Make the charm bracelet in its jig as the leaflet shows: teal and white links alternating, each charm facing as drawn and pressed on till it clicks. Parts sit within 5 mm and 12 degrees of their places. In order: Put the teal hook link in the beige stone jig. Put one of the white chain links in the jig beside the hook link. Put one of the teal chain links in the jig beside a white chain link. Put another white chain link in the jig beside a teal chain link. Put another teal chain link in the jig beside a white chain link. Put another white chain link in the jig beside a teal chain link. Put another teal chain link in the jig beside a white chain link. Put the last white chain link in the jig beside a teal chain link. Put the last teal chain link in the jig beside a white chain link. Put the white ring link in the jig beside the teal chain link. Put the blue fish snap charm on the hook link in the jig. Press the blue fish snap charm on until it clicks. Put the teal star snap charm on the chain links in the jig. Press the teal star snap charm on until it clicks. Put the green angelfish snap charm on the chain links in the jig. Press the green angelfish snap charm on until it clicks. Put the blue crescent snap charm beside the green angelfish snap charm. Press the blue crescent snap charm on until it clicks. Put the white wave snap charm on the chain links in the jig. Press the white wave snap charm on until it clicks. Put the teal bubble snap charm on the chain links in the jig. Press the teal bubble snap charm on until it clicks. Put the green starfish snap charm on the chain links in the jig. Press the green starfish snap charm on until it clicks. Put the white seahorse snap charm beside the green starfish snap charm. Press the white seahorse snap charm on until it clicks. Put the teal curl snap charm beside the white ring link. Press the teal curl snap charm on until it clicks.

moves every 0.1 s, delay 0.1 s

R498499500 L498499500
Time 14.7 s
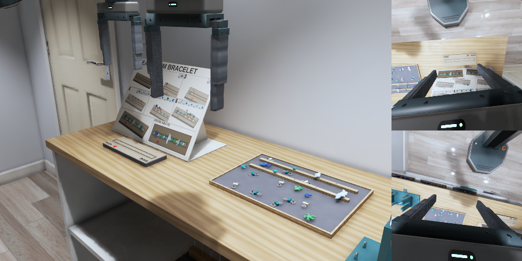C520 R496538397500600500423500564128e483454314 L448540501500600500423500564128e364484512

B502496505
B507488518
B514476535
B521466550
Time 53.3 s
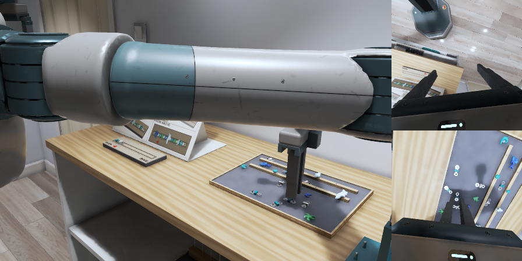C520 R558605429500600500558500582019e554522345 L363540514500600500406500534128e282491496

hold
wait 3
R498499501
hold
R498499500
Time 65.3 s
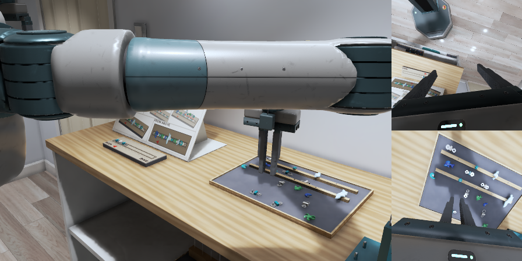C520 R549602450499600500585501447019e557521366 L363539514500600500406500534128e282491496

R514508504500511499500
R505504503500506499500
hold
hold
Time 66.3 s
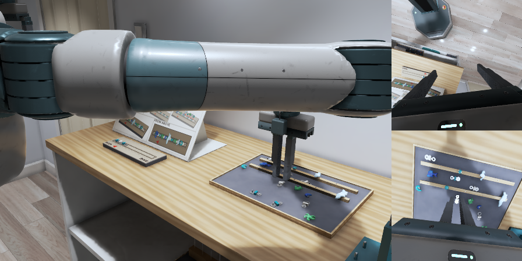C520 R557605451500600500576500435019e557522367 L363539514500600500406500534128e282491496

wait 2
R499500500
R499501500
R499503500
R499505499
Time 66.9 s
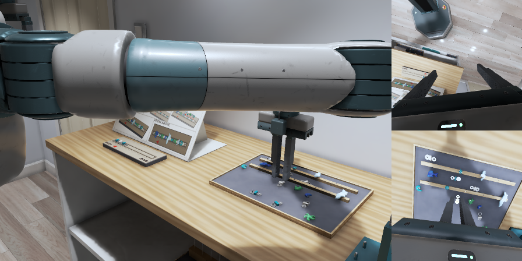C520 R556606452500600500576500435019e557522368 L363539514500600500406500534128e282491496

R499506499
R499506499
R499505499
R499504499
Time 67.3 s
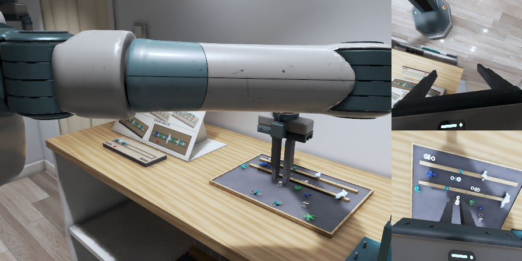C520 R556608452500600500576500435019e557523368 L363539514500600500406500534128e282491496

hold
hold
hold
hold
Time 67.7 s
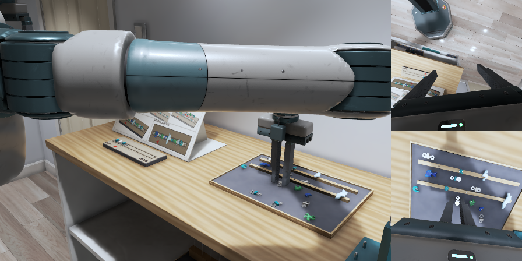C520 R556609451500600500576500435019e557523368 L363540514500600500406500534128e282491496

hold
R499499499500500500481
hold
R499499500
hold
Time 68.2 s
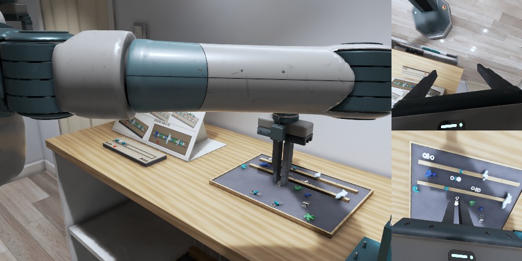C520 R556609452500600500576500435012e557523368 L363539514500600500406500534128e282491496

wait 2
R499491499
R497482499
R486476496500496500500
R471476494500492500500
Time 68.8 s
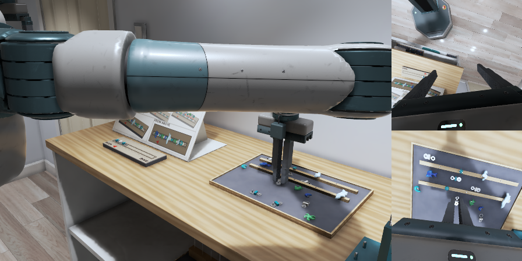C520 R556607452500600500576500435012e557523368 L363540514500600500406500534128e282491496

R453481500500486500500e501492506
R441486509500482500500
R435491518499480501500
R434494523499480501500
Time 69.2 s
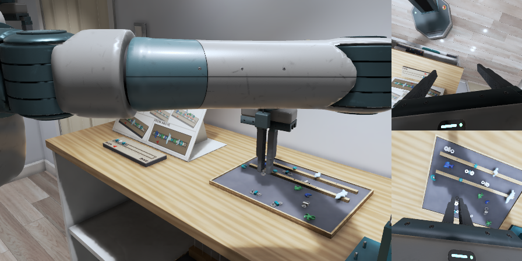C520 R543600452501600501584500446012e557521369 L363539514500600500406500534128e282491496

R434496526500479501500
R435497527500479500500e493499553
R436498528500479500500e490497557
R436498530500479500500
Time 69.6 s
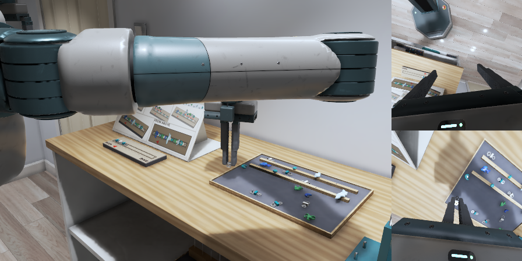C520 R521599461501600500595499469012e556521384 L363540514500600500406500534128e282491496

R436498531500480501500
R437498532500480501500
R438499532500480501500
R438499533501479501500e470500563
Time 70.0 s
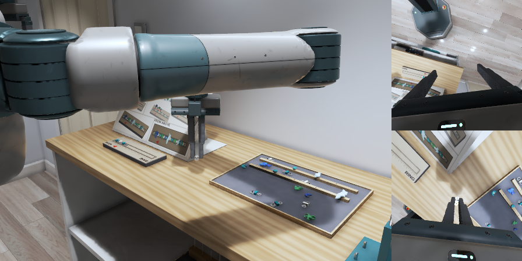C520 R499598472501600500600499493012e550520406 L363540514500600500406500534128e282491496

R438500534501479500500
R439499535501479500500
R440500535500479500500
R441500536500479501500
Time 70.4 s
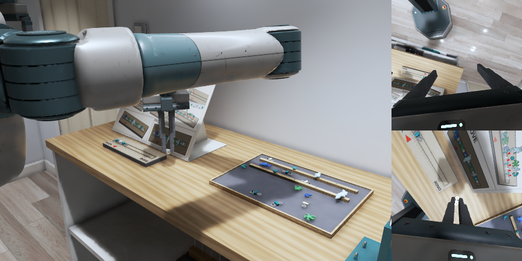C520 R477599484501600500598500518012e539520427 L363540514500600500406500534128e282491496

R442501537501480501500
R443502539501480501500
R445503541501479500500e447502547
R450504542501479500500
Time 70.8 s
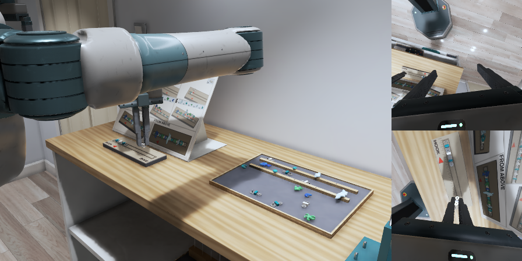C520 R457599498500600499591500542012e523522446 L363540514500600500406500534128e282491496

R463507539501479500500
R478511534501480500500
R492511524501484501500
R501509514501488501500
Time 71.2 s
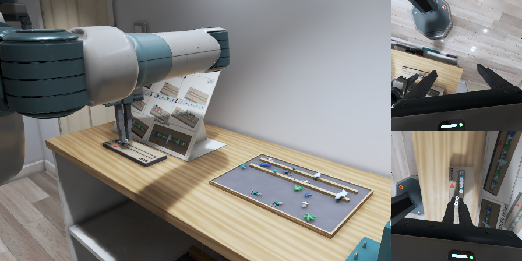C520 R443602512501600499577500563012e507523458 L362540514500600500406500534128e282491496

hold
R502501501501497500500
hold
hold
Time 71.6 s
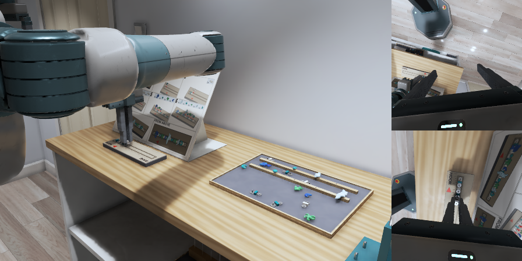C520 R443604516500600500570500571012e506525459 L363540514500600500406500534128e282491496

R501499499
hold
R503500498
hold
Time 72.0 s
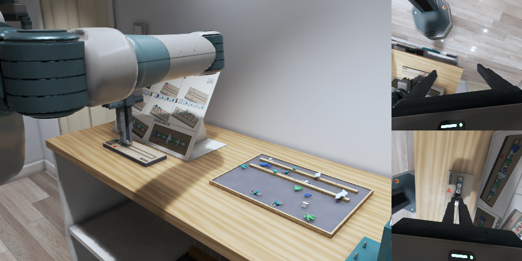C520 R443604516500600500570500571012e506525459 L362540514500600500406500534128e282491496

hold
hold
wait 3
R501501499
R501503499
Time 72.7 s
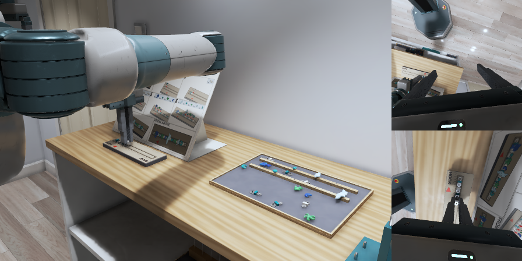C520 R443605516500600500570500571012e506525459 L363540514500600500406500534128e282491496

R501505498
R501505498
R501504498
R500503499
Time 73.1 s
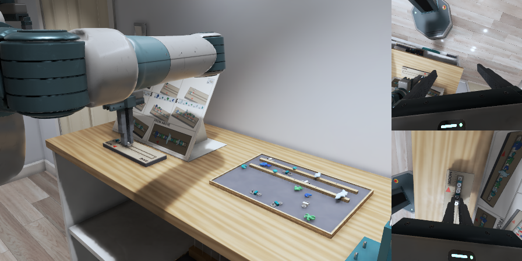C520 R444606516500600500570500571012e506526459 L363540514500600500406500534128e282491496

hold
hold
R500500499
hold
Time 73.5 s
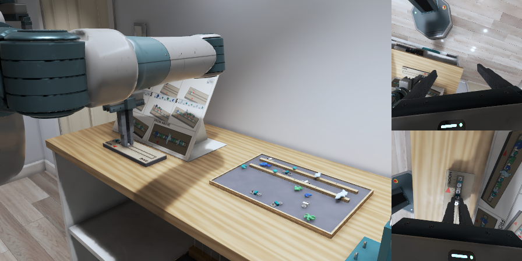C520 R443607516500600500570500571012e506526459 L363540514500600500406500534128e282491496

hold
hold
R501500499500500500510
R501500499500500500507
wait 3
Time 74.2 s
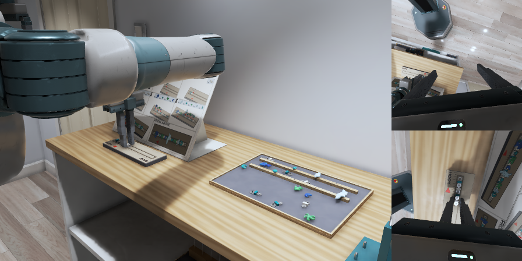C520 R443607516500600500570500571019e506526459 L363540514500600500406500534128e282491496

hold
R500491499
R502483497500501500500
R509476492500508500500
R519475484500517500500
R532480474500528500500
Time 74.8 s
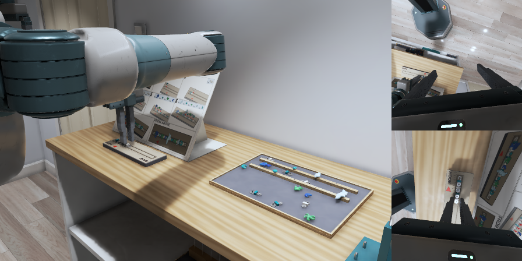C520 R444603515500600500572500570019e507524459 L363540514500600500406500534128e282491496

R542488466500535500500
R548494461500540500500
R550496459500541500500
R550498459500542500500e544496457
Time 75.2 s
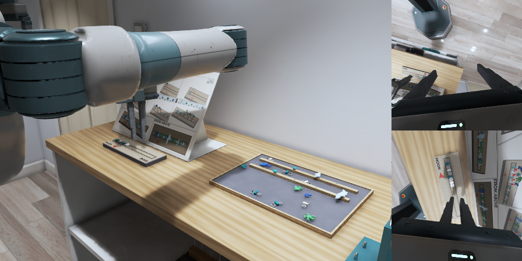C520 R457598505500600500593500538019e520521449 L363540514500600500406500534128e282491496

R550498459500542500500
R550499459499542500500
R550499459499541500500
R550500459499541500500
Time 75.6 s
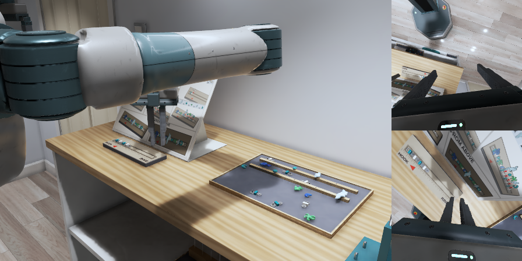C520 R474598491500600501599500488019e535520432 L363540514500600500406500534128e282491496

R550501459500541500500
R550501459500542500500
R550501459500542500500e526500442
R549501459499542500500e522499443
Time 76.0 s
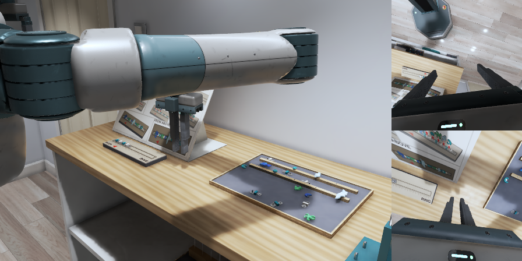C520 R492598477500600501581500442019e547521413 L363540514500600500406500534128e282491496

R549501459499541500500e519499442
R549502459499541500500e515501443
R549502459500541500500e512501442
R549502460500541500500
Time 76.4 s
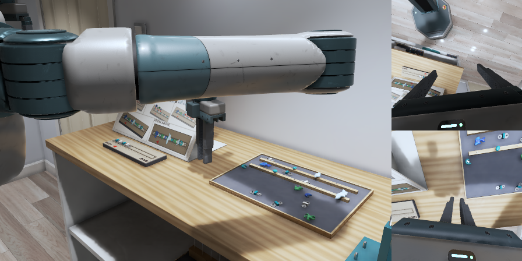C520 R509599463500600500543500410019e554521391 L363540514500600500406500534128e282491496

R549503460500541500500
R549504460499541500500
R547506461499542499500
R540508467499542499500
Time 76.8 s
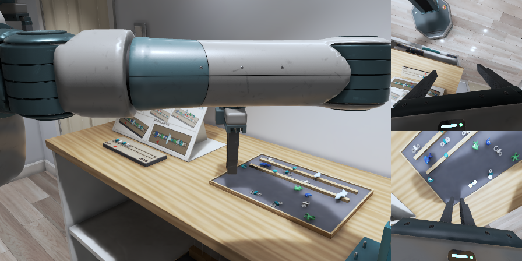C520 R526600449499600501495500400019e557521370 L363539514500600500406500534128e282491496

R531510474500540499500
R519510484500532500500
R509509492500524500500
R503506497500514500500
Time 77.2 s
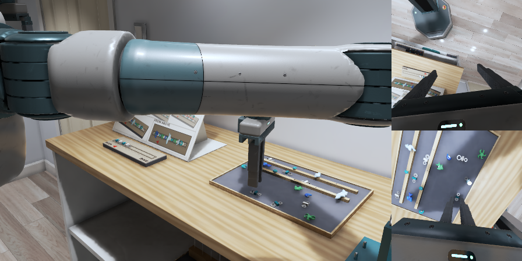C520 R538603439500600500449500414019e556522357 L363539514500600500406500534128e282491496

hold
hold
hold
hold
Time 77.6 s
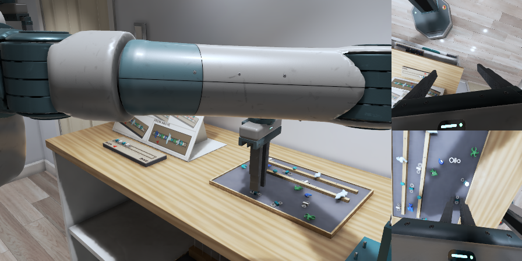C520 R539605439500600500439500421019e556523357 L363540514500600500406500534128e282491496

hold
R498499500
R496499500
hold
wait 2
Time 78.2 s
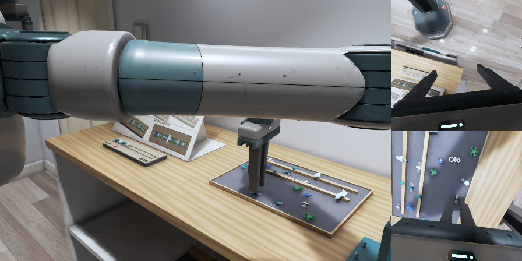C520 R538605439500600500439500421019e556523357 L363539514500600500406500534128e282491496

hold
R499500500
R498501501
R498503501
R498505500
R499506499
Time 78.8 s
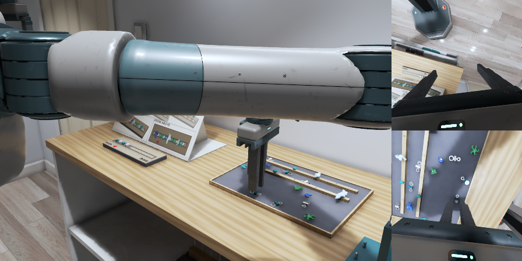C520 R538606439500600500439500421019e556523357 L363539514500600500406500534128e282491496

R499506499
R499505499
R499504499
hold
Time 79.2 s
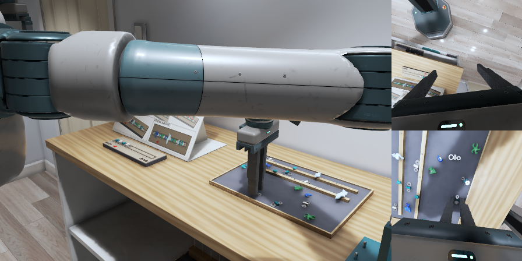C520 R538608439500600500439500421019e556524358 L363539514500600500406500534128e282491496

hold
hold
R499499500500500500481
hold
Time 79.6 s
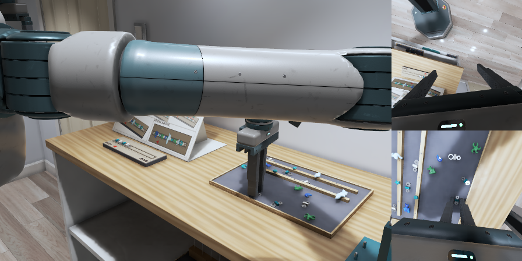C520 R538609439500600500439500421019e556524358 L363539514500600500406500534128e282491496

hold
hold
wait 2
R499491499
R498483500500499499500
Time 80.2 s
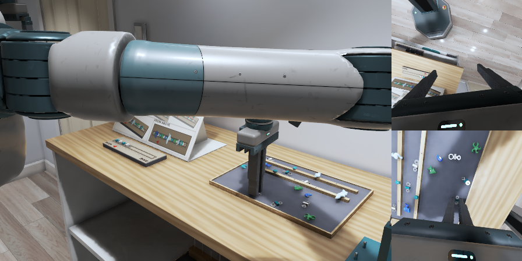C520 R538609439500600500439500421012e556524358 L363539514500600500406500534128e282491496

R492476505500492499500e501492509
R483475512500483500500
R470480522500472500500
R460486531500465500500
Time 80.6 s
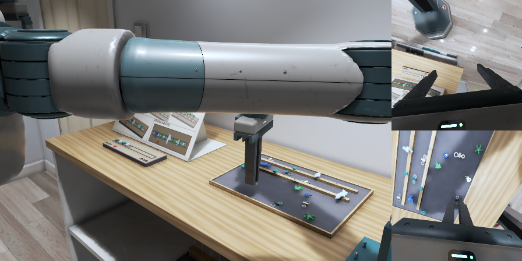C520 R534602442500600500450500414012e556522360 L363539514500600500406500534128e282490496

R454492536500460500500
R452494537500459500500e497498558
R451497536500459500500e494497559
R451497536500459500500
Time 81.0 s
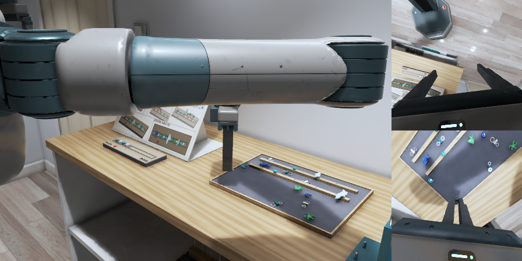C520 R519599455500600500494500400012e556521376 L363540514500600500406500534128e282491496

R451497536500459500500
R451498537500459501500
R452499537501459501500
R452499537501458501500
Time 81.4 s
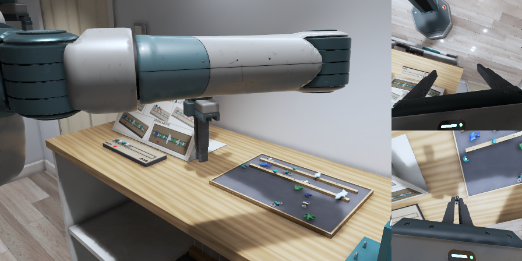C520 R503598468500600499543499410012e553521397 L363540514500600500406500534128e282491496

R452499536501458500500e475498558
R451498536501459500500
R451499536501459500500
R452500537501459500500
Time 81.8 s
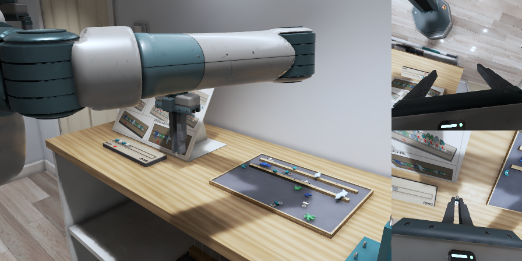C520 R486598481500600500581500442012e545520417 L363539514500600500406500534128e282490496

R452500537500458500500
R452500537501458500500
R452500536501459500500
R453501536501459500500e459500544
